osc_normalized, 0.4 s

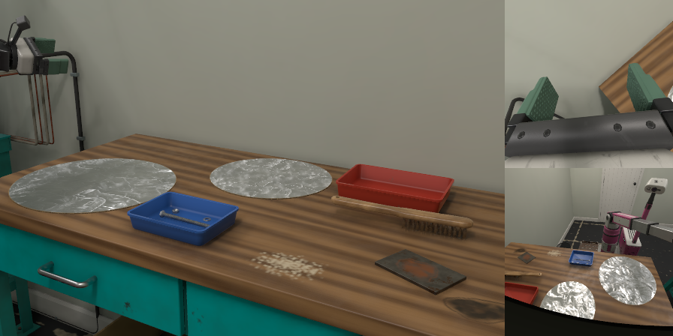R -346 941 272, 39 92 -7, 83 -39 -40, 94. Camera 793 -59 436, -46 83 -31, 87 49 1

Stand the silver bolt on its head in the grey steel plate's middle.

[0.105, -0.038, -0.031, -0.042, 0.038, -0.042, -0.83]
